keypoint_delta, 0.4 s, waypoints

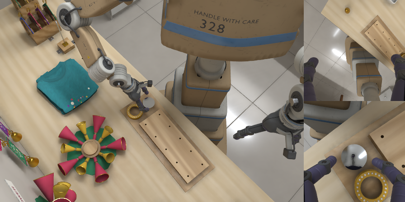R -4 1085 524, 43 90 2, 3 0 -100, 63, tips 0 -40 146, 0 39 146. L 315 705 231, 0 100 0, -100 0 9, 126, tips 0 75 146, 0 -74 147. Base. Camera 1130, 2 90 43, 100 -2 0

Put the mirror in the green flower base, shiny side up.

R508516501499500504499500495t500499500i500501500 L501500500499500499499500499 B500500500
